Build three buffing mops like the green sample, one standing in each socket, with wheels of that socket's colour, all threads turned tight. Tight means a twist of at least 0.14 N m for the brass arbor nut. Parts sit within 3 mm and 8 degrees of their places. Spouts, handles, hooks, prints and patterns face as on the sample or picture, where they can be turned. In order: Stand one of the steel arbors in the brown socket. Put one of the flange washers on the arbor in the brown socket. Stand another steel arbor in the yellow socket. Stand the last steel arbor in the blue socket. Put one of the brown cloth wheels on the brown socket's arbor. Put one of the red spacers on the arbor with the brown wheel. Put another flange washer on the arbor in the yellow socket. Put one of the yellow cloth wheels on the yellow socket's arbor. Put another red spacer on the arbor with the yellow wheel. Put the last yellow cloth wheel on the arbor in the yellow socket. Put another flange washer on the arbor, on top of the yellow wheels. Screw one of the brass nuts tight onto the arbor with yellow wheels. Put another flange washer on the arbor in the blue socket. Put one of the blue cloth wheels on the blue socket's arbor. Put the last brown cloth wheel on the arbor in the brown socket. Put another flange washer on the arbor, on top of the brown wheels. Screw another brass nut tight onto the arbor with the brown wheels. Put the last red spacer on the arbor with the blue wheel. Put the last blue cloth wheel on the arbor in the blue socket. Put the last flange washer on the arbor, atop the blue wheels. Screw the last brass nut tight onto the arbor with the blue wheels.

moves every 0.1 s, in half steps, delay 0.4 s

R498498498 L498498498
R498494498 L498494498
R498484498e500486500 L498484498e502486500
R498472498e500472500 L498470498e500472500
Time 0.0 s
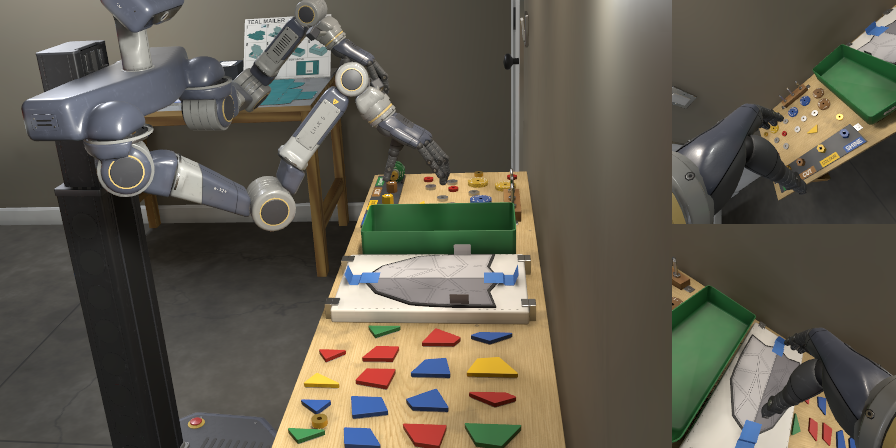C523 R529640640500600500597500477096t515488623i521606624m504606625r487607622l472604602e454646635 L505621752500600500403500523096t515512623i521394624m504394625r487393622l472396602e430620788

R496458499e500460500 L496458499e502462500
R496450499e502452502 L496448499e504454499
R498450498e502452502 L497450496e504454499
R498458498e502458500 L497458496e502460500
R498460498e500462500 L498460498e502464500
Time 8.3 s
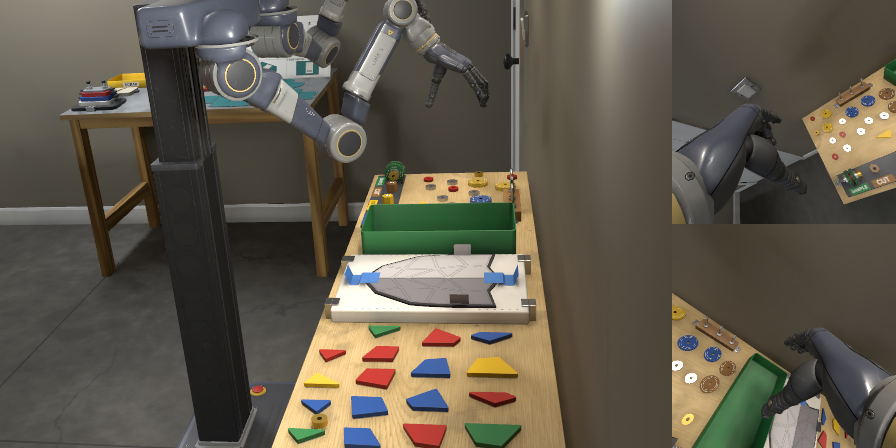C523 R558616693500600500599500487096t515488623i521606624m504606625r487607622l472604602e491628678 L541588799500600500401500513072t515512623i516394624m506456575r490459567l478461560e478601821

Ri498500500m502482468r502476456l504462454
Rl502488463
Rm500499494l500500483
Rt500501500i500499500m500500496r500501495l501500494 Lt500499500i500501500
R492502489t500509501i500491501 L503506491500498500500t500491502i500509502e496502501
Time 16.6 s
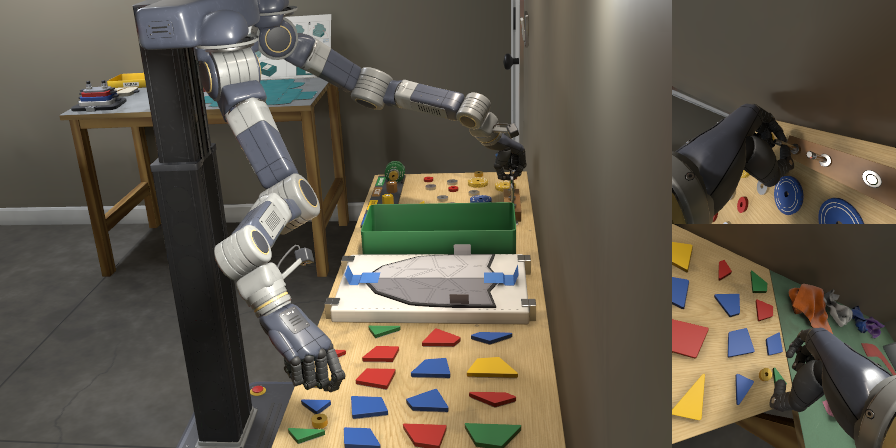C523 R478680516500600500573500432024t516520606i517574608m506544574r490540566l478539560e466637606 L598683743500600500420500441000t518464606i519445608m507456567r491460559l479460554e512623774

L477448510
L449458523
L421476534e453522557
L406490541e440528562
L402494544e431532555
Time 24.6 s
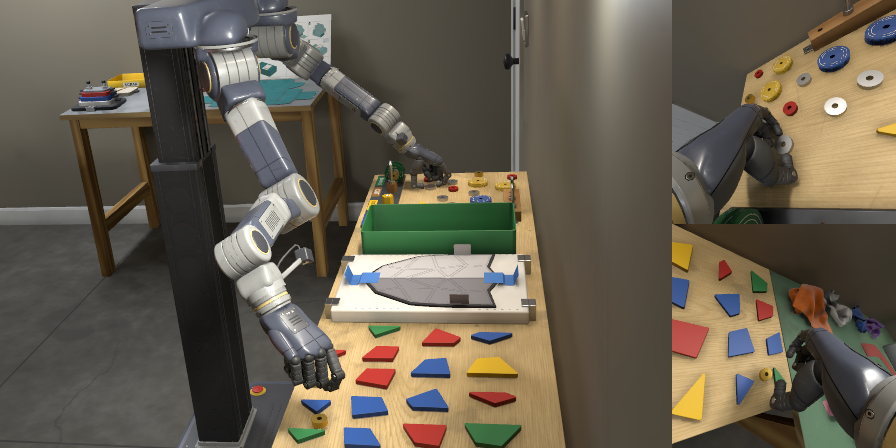C523 R478680516500600500573500432024t516520606i517574608m506544574r490540566l478539560e466637606 L549699780501600491401500488020t516478606i517429607m507456574r490460566l479461559e466609822

Li501505500
Li500505500
Li500502500
Lt499501499i500502499m500500499r500500499
Lt500498498i501503498m500500497r500500497l501500497
hold
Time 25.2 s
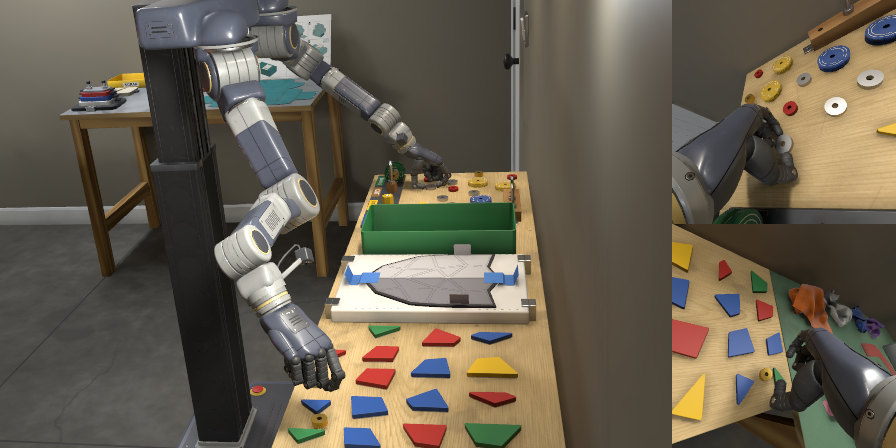C523 R478680516500600500573500432024t516520606i517574608m506544574r490540566l478539560e466637606 L549699780501600491401500488016t517475607i517431608m507456575r490460566l478461560e466609822

Lt500496499i500504499m500500497r500500497
Lm500500497r500500497l501500498
Li500505499m500500497l500500498
Lt500497499i501505499m500500497r500500497l500500498
Lt500497499m500500497r500500497l500500498
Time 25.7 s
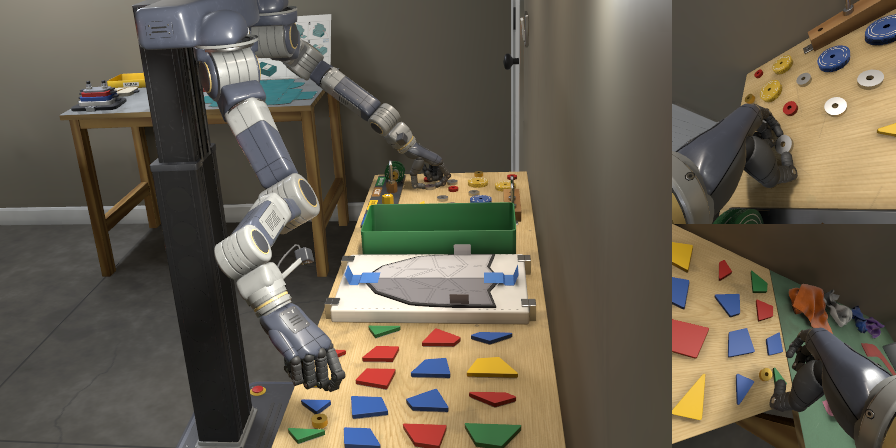C523 R478680516500600500573500432024t516520606i517574608m506544574r490540566l478539560e466637606 L549699780501600491401500488015t517474606i518433607m507456572r490460564l479461557e466609822

Lm500500497l500499498
hold
L498498500m500500497r500499498l500499498
L498488500
L496476499
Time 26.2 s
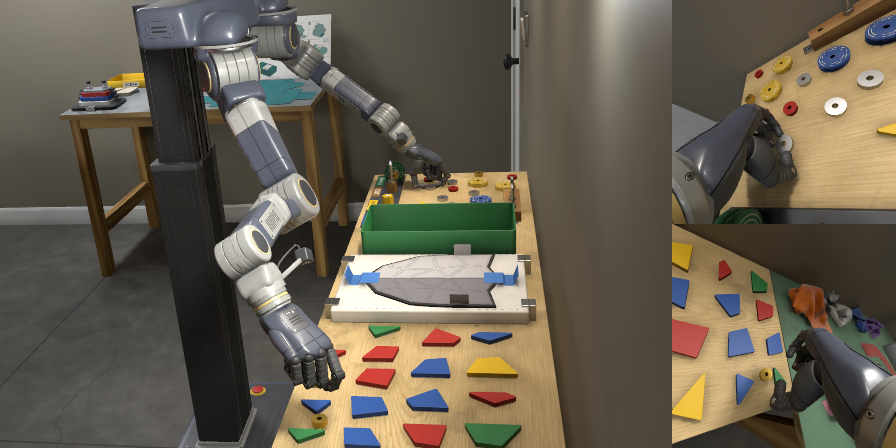C523 R478680516500600500573500432024t516520606i517574608m506544574r490540566l478539560e466637606 L549699780501600491401500488014t517473606i517434608m507456568r490460560l479461554e466609822

L487458498t500496499i501506498m500499499r499498499l500499499
L479440498
L467426496e477444520
L454418492e469438520
L441420488e454442516
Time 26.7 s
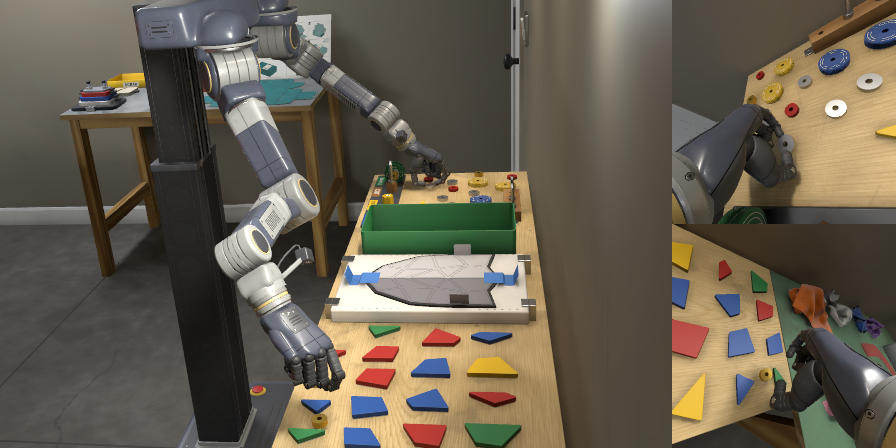C523 R478680516500600500573500432024t516520606i517574608m506544574r490540566l478539560e466637606 L549696780501600491401500488013t517473606i518435608m507456564r490459557l478459552e466607823

L430428486e443450510
L427450487e438468503
L428476486e437486499
L445502489e455502496
L466518494e481508495
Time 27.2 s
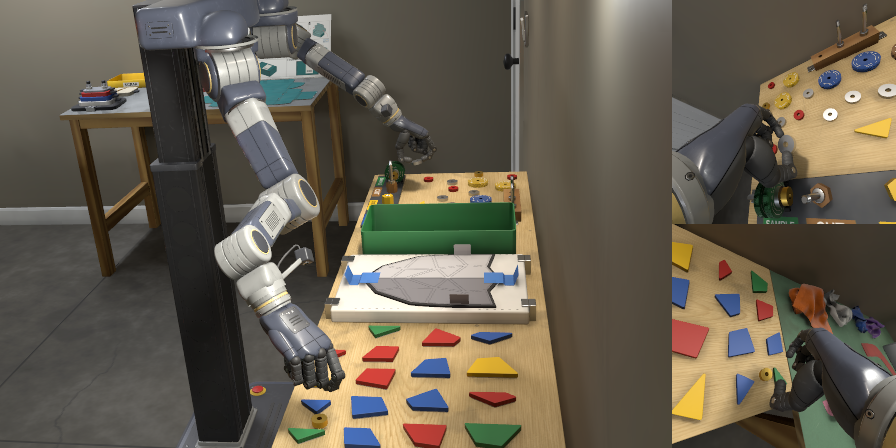C523 R478680516500600500573500432024t516520606i517574608m506544574r490540566l478539560e466637606 L536674778501600491401500488014t518473607i518435608m507455563r490458556l478458551e453591828

L486516499e496504499
Le500500500
hold
hold
L498500502506500511500
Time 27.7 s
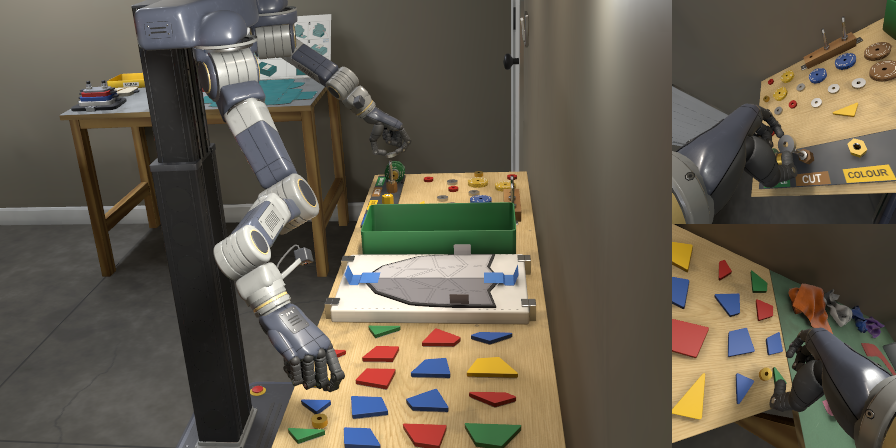C523 R477680516500600500573500432024t516520606i517574608m506544574r490540566l478539560e466637606 L522671775501600491401500488014t518473607i518435608m507455563r490458556l478458551e443591827

L498500502512500520500
L502500502514500524500
L502502502514500522500e582466502
L500504500508500513500
L498506500503500504500
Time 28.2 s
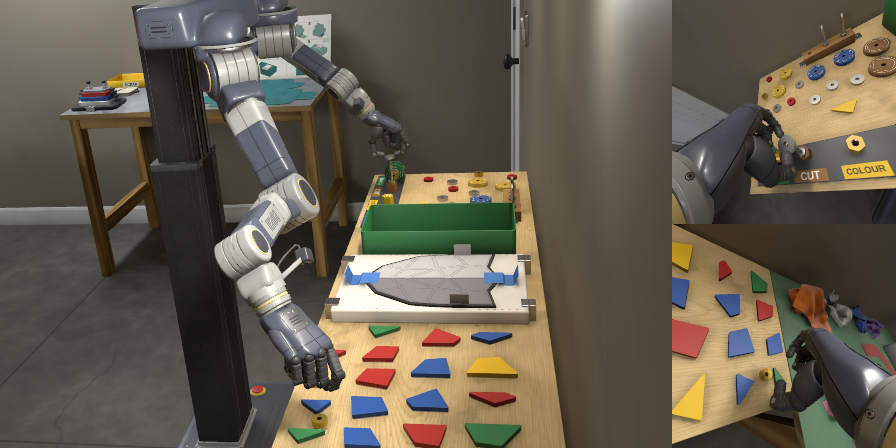C523 R477680516500600500573500432024t516520606i517574608m506544574r490540566l478539560e466637606 L522672775497600493401497488014t518473607i518435608m507455563r490458556l478458551e446589828

L496510503
L496510503
L498506500
hold
hold
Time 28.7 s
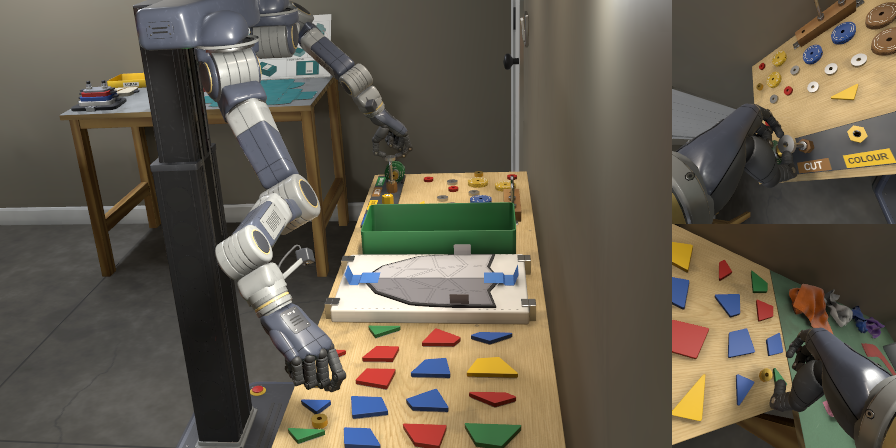C523 R478680516500600500573500432024t516520606i517574608m506544574r490540566l478539560e466637606 L522673775482598502402483487014t518473607i518435608m507455563r490458556l478458551e461584828

hold
L498510500
L498520502
L498528502
L498534502
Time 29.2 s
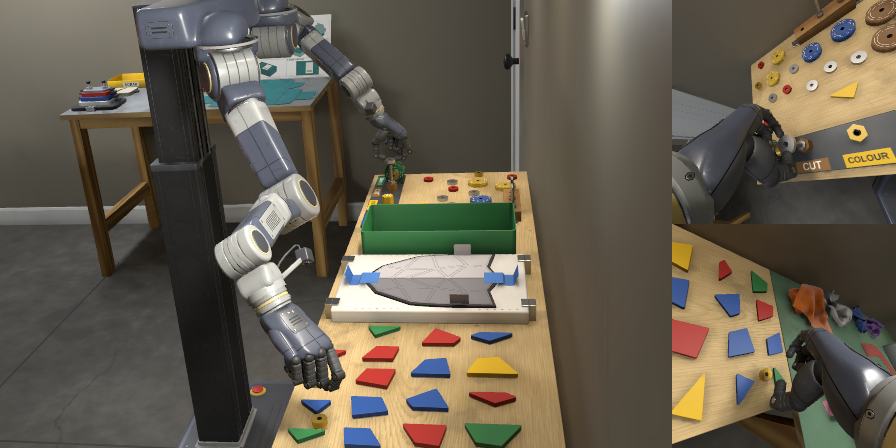C523 R478680516500600500573500432024t516520606i517574608m506544574r490540566l478539560e466637606 L522675775483598502402483487014t518473607i518435608m507455563r490458556l478458551e461585828

L498534500
L498532500
L498526500
L498518502
L498508502
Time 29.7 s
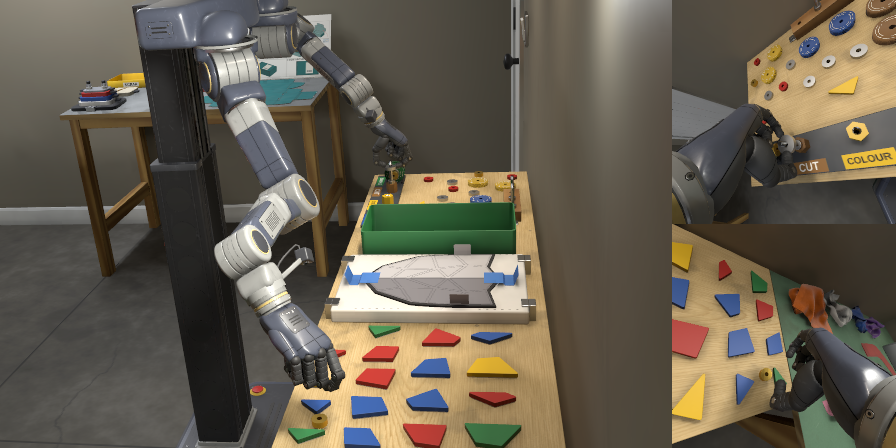C523 R478680516500600500573500432024t516520606i517574608m506544574r490540566l478539560e466637606 L522681776482598502402483487014t518473607i518435608m507455563r490458556l478458551e461590828

hold
L498500500
hold
Lt500497498i500504498
Lt500499500i500501500
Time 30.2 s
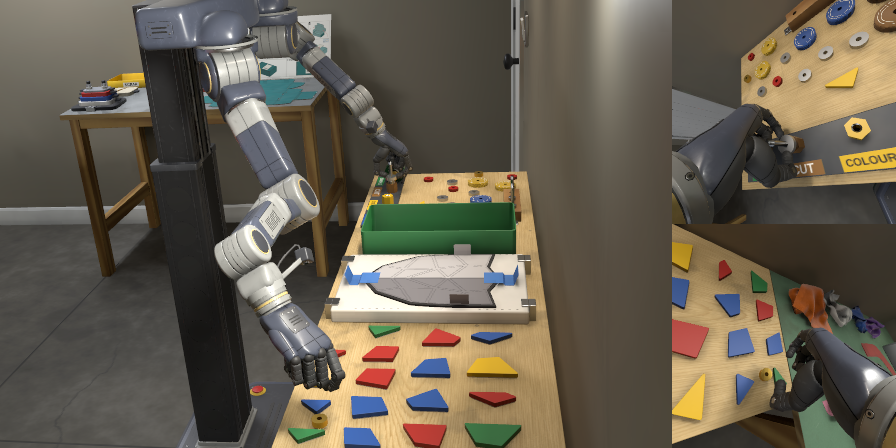C523 R478680516500600500573500432024t516520606i517574608m506544574r490540566l478539560e466637606 L522687776483598502402483487014t518473607i518435608m507455563r490458556l478458551e461596827

Lt500501500i500499500
Lt500503500i500498500
Lt500504501i500496500
Lt499507501i499492500m500501502r500501502l500501501
Lt499505500m500501506l501502503
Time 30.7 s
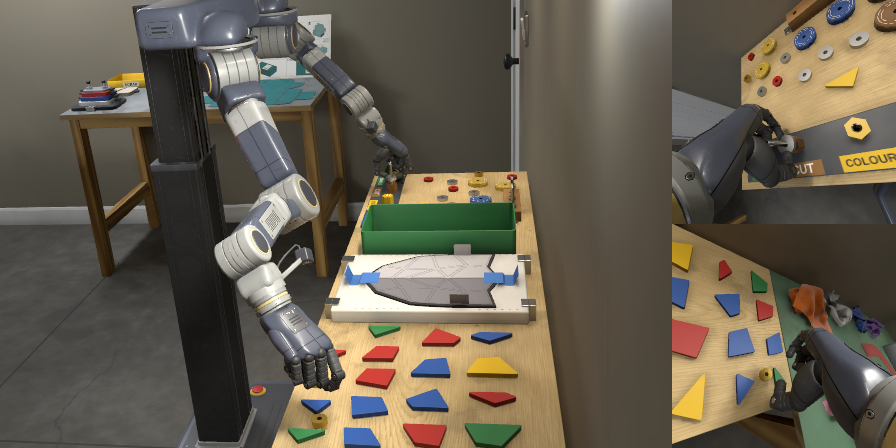C523 R478680516500600500573500432024t516520606i517574608m506544574r490540566l478539560e466637606 L522687776483598502402483487014t518473607i517435608m507455563r490458556l478458551e461596827

Lt499503499m500502507r500502506l501502505
Lm500501507r500500504l501501505
Lt500500499m500500505r500501503
L498496500r500500502l500500502
L498480500m500499502r500500502l500500502
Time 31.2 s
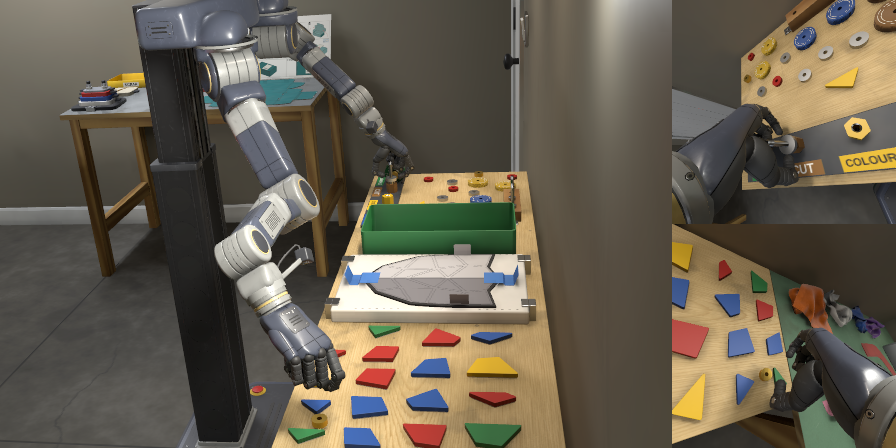C523 R478680516500600500573500432024t516520606i517574608m506544574r490540566l478539560e466637606 L522687776483598502402483487024t517480608i517428608m507456566r490458558l478459552e461596827

L500460500r500500502e509464504
L502434500r500500502
L509420494500496500500l501500501
L537436477500490498500r500500502
L566462458501486494500e580514484
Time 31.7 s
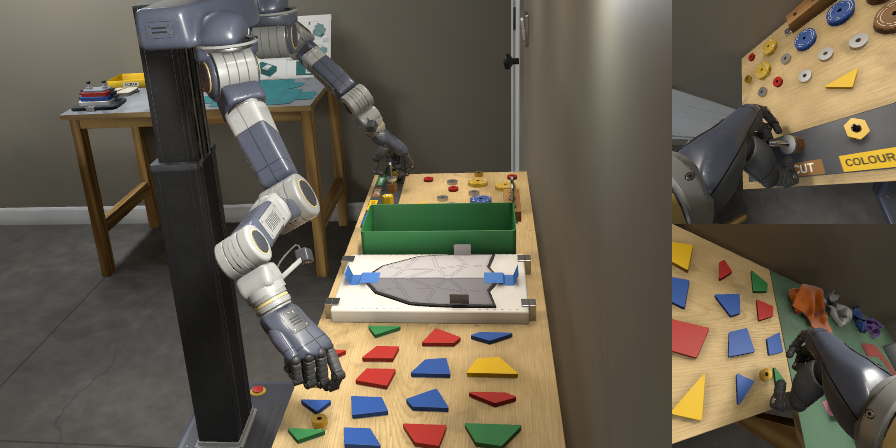C523 R478680516500600500573500432024t516520606i517574608m506544574r490540566l478539560e466637606 L522685775483598502402483487025t517481606i517426608m507457573r490459563l478461558e461595827

L584484446501482494500e603536471
L589496443501482494500e607538461
L587500444501482494500e603536449
L587498444501482494500e593536443
L587498444501482492500e588528435
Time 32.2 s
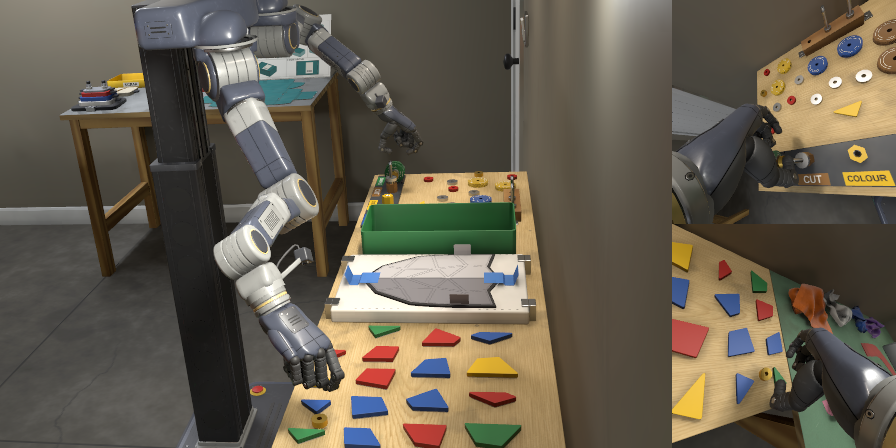C523 R477680516500600500573500432024t516520606i517574608m506544574r490540566l478539560e466637606 L530669770485599501403485481025t517481606i517426608m507456574r490459566l479461559e471587826

L587498444501482492500e583520430
L587498444501482492500e576518425
L588500446501482492500e569514421
L588500446501482492500e562512416
L588500446501482492500e557506411
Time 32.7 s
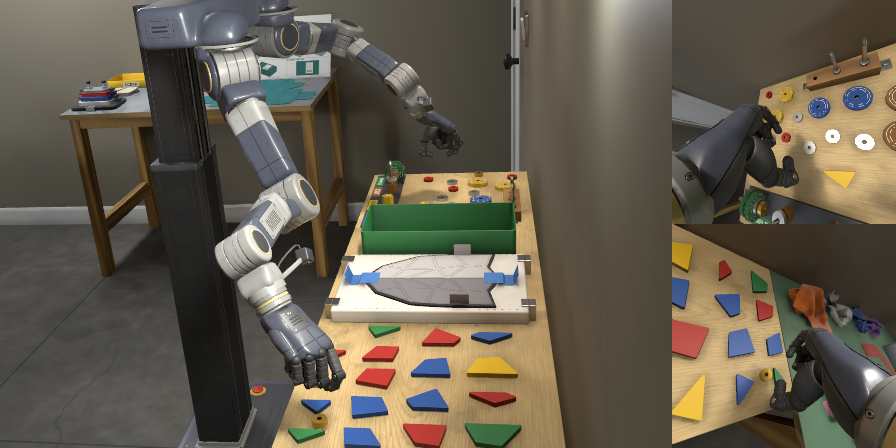C523 R478680516500600500573500432024t516520606i517574608m506544574r490540566l478539560e466637607 L556669754490599500407491464025t517481606i517426608m507456574r490459566l479461560e498596812

L584500446501484492500e551502408
L579504451501486494500
L557518465501488494500
L533528482
L515520495
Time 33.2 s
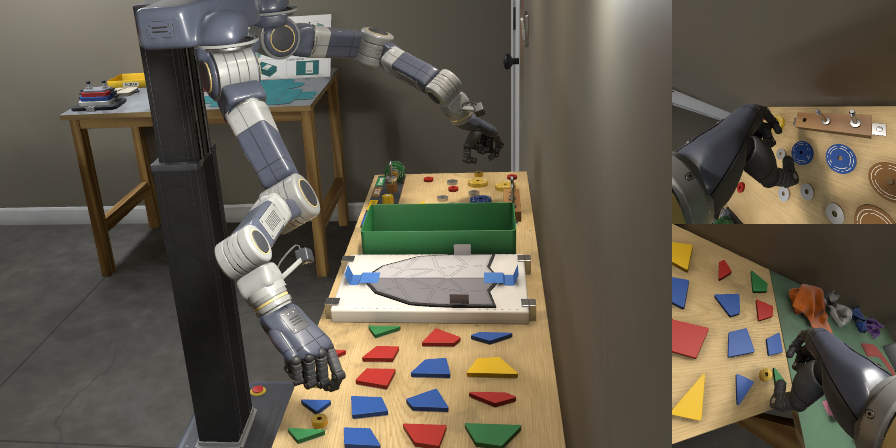C523 R478680516500600500573500432024t516520606i517574608m506544574r490540566l478539560e466637606 L581669738496600499415496448025t517481606i517426608m507456574r490459566l479461560e517600789

L502506502500500498500
hold
hold
L500510502t500496500i500505500
L501522504t501489500i501511500
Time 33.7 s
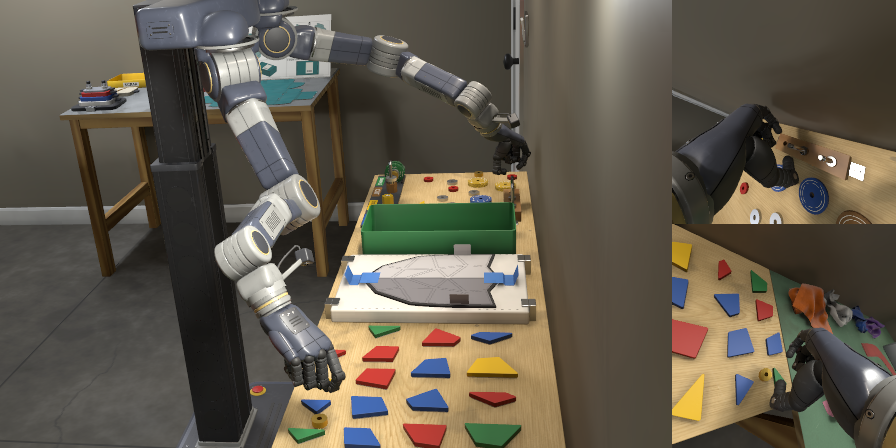C523 R478680516500600500573500432024t516520606i517574608m506544574r490540566l478539560e466637606 L595674730499600500420500441025t517481606i517426608m507456574r490459566l479461560e523602772

L499528504i501508500
L498530502t501492500i501506500
L498528502t499503499i500502498r500500499
L498524502t500498498i502508496m500500498r500500498l500500498
L498514502t500501500i500501500m499500500r500501500l500501500
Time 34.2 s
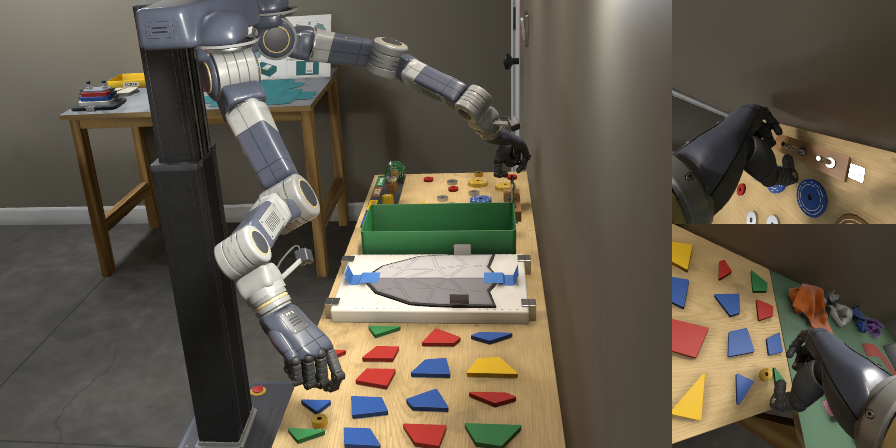C523 R478680516500600500573500432024t516520606i517574608m506544574r490540566l478539560e466637606 L596676730500600500420500440019t517477607i517431608m507456574r490459566l479461560e523604771

Lt501498500r500500501l500500501
Li499500501m500500501r500500501l500500501
Lt500493497i501507497m500500498r500499498l500499498
Lt500499500i500501500m500500501r500500499l501500500
Lt499498501i500501501m500500501r500500501
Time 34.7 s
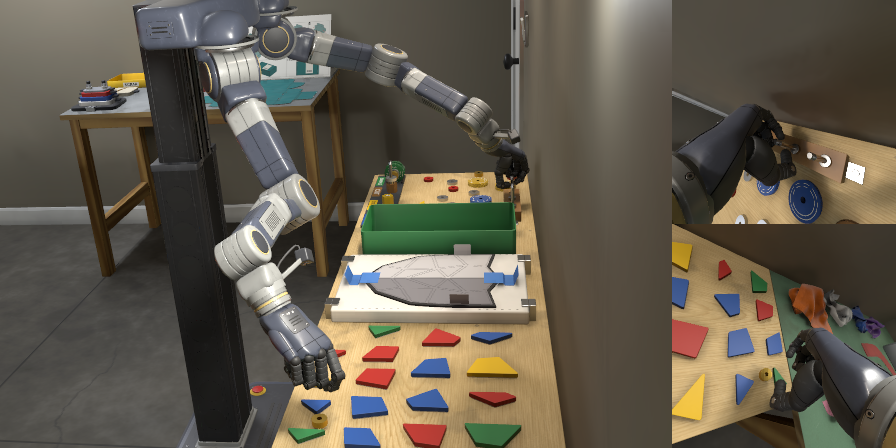C523 R478680516500600500573500432024t516520606i517574608m506544574r490540566l478539560e466637606 L596683730500600500420500441007t517470605i519440606m506456573r490460565l479461559e522607769

L498498500t500498502i500502502r500500501l500500501
hold
Lt500496500i500505500
Lt500496500i501505500
Lt500500499i500501499
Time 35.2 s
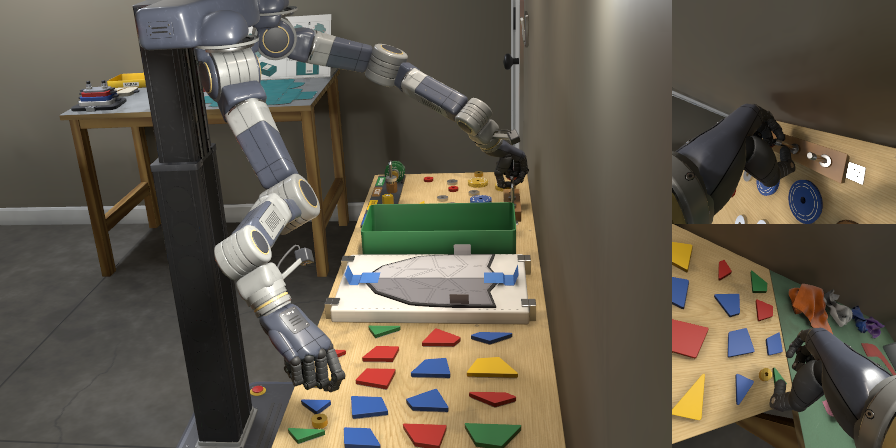C523 R478680516500600500573500432024t516520606i517574608m506544574r490540566l478539560e466637606 L596683730500600500420500441004t518467605i518441607m506457574r490460565l479461559e522607769

Lt500498498i500502498m500500499r500500499l501500499
Lt501497497i501503497m500500497r500500497l501500497
hold
Lt501496499i501504499m500500497r500500497
Lt500497499m500500497r500500497l500500498
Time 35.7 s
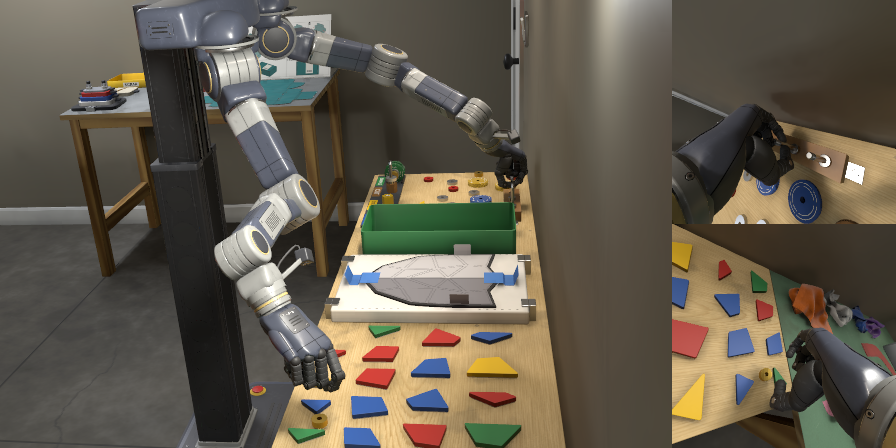C523 R478680516500600500573500432024t516520606i517574608m506544574r490540566l478539560e466637606 L596683730500600500420500441000t517464607i519445609m506456574r490459566l478461559e522607769

Li500504498m500500497l500500498
Lt500496499i500504498m500500497r500500497l500499498
Lm500500497r500500497l501499498
L498498502
L498486502t500496498m500500497r500499498l500499498e504488499
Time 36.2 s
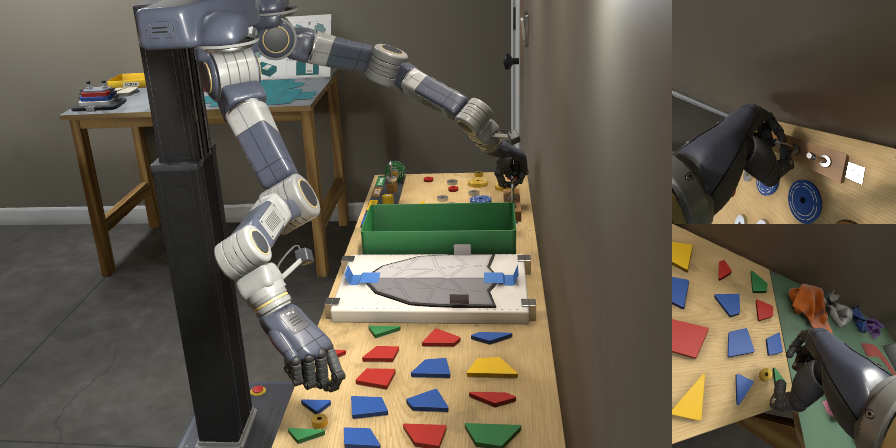C523 R478680516500600500573500432024t516520606i517574608m506544574r490540566l478539560e466637606 L596683730500600500420500440000t518464606i519445608m506456570r490460562l479461556e522607769

L496472503e505482505
L487456506500502500500e502478522
L473448509500508500500m500499499r499499499e497476541
L446458516500520500500e484482568
L419478523500532500500e467490589
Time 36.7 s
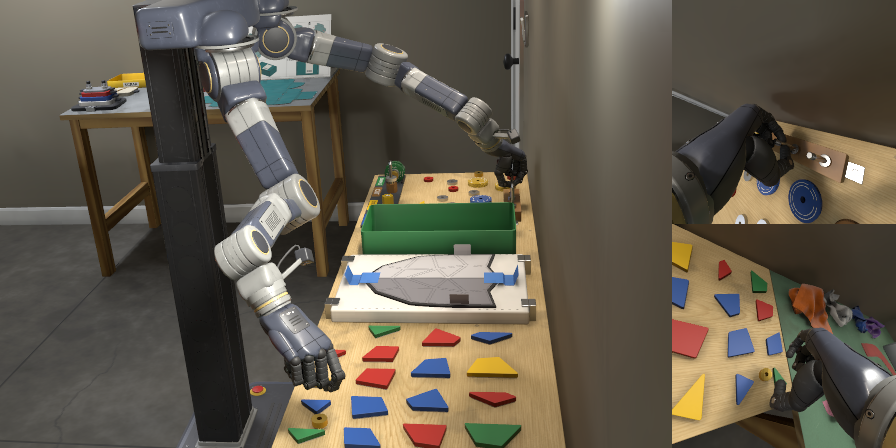C523 R478680516500600500573500432024t516520606i517574608m506544574r490540566l478539560e466637606 L596682730500600500420500441000t518464606i519445608m506456566r490459558l479459553e523606769

L405488527500536500500e457492591
L403494527500538502500e451490588
L403496527500538502500e447488581
L405496525500538500500e444484575
L405494525498538500500e439480570
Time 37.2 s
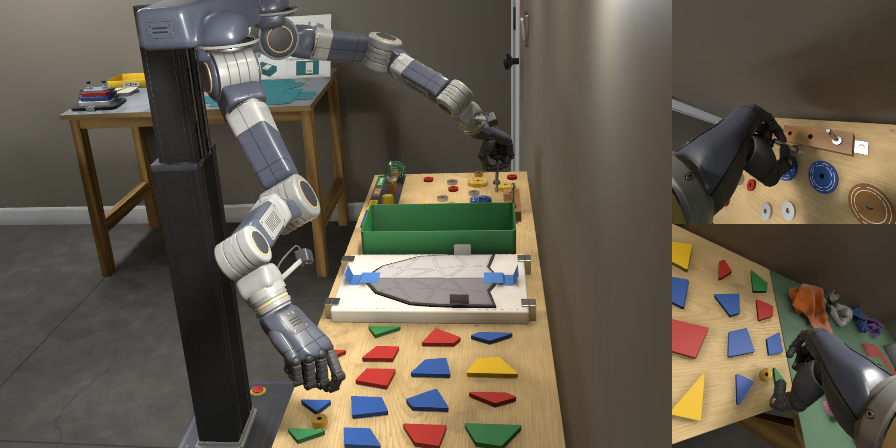C523 R478680516500600500573500432024t516520606i517574608m506544574r490540566l478539560e466637606 L582672733501600500410501456000t518464606i519445608m506455564r490458557l478459552e516601790

L403494526498538502500e435476567
L403496526500538502500e434470561
L405496527500536500500e430468553
L405496527500536502500e426464550
L407496525500538502500e427454544
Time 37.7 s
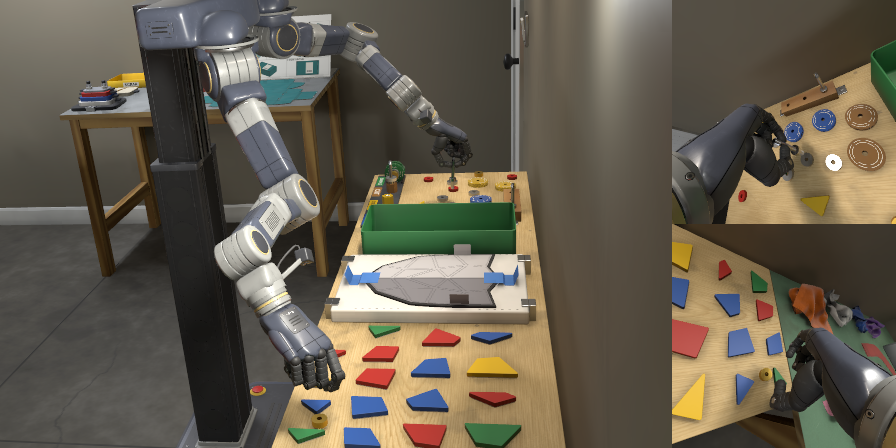C523 R478680516500600500573500432024t516520606i517574608m506544574r490540566l478539560e466637606 L558670740501600500401501487000t518464606i519445608m506455564r490458557l478459552e503597807

L413500524500534500500e429456535
L423506522500530500500
L446518514500522502500
L467526508500512502500
L487518504
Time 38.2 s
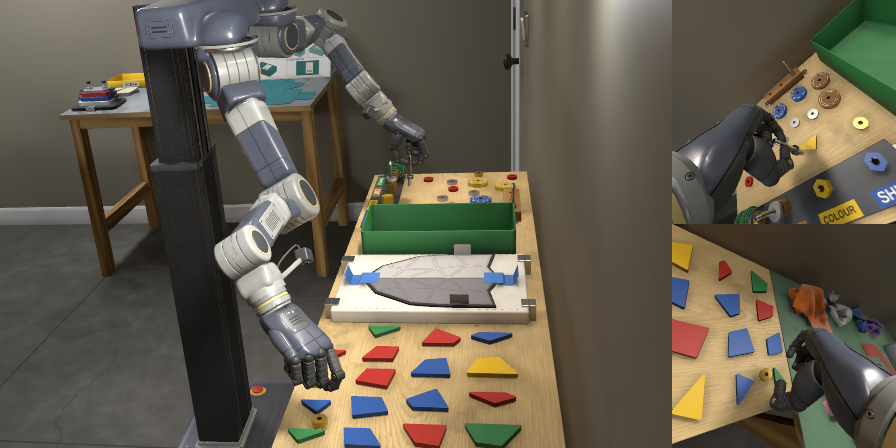C523 R478680516500600500573500432024t516520606i517574608m506544574r490540566l478539560e466637606 L532669747500600500403500523000t518464606i519445608m506455564r490458557l478459552e483588822

L496506503
hold
hold
L498504502497500492500
L496510503495500485500
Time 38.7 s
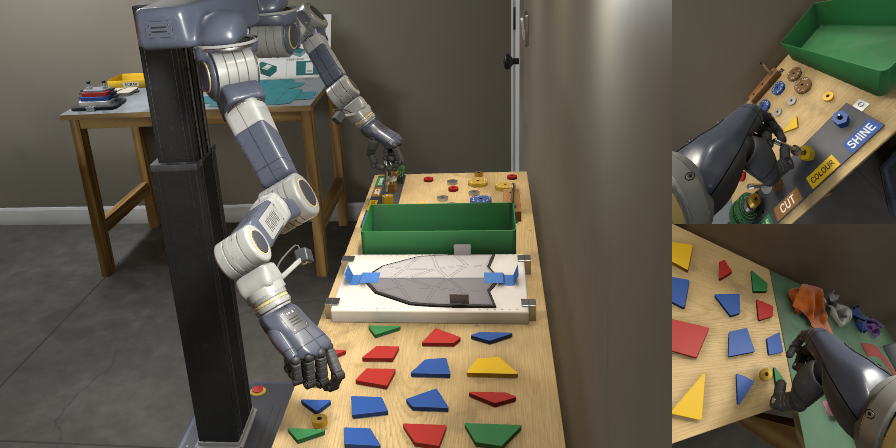C523 R478680516500600500573500432024t516520606i517574608m506544574r490540566l478539560e466637606 L519674750500600501408500540000t518464606i519445608m506455564r490458557l478459552e471586826

L496512503496500487500
L498512502
L500514502
L500514500
L498508500
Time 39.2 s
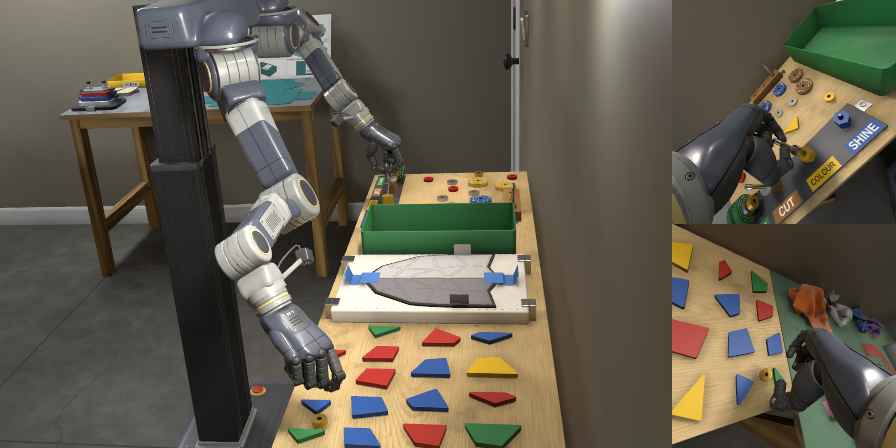C523 R478680516500600500573500432024t516520606i517574608m506544574r490540566l478539560e466637606 L519675750507600498408507540000t518464606i519445608m506455564r490458557l478459552e462593827

hold
hold
hold
L498506502i501505497r500499499l500500499
L500512502
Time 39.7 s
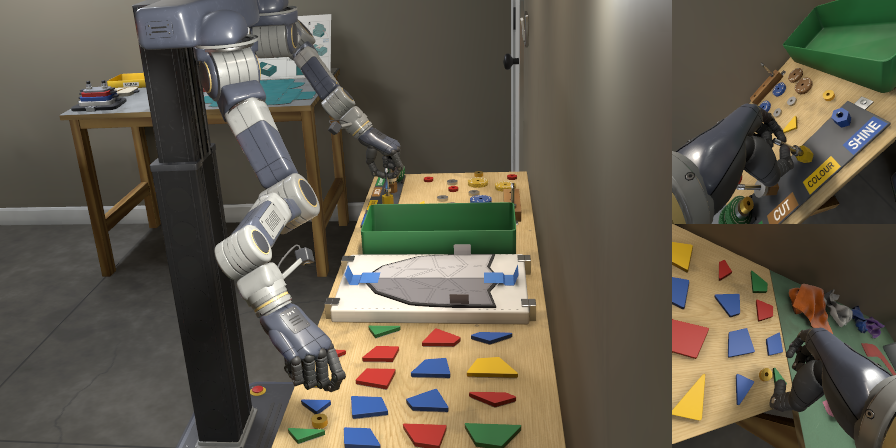C523 R478680516500600500573500432024t516520606i517574608m506544574r490540566l478539560e466637606 L519678750508600498409508540000t518464606i519445608m506455564r490458557l478459552e461596827

L498514500
L498512500
L498508500
hold
hold
